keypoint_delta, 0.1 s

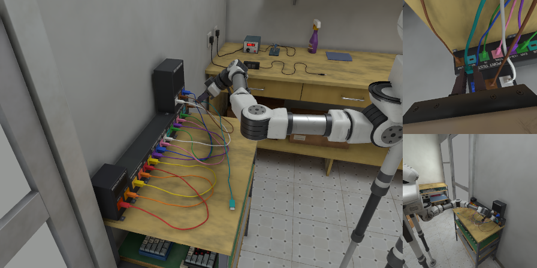R -17 607 1176, -68 69 23, -31 1 -95, 16. Base. Camera 721, -1 56 83, 100 2 0

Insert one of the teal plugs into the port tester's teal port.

R483548507494500480505500510 B500500500
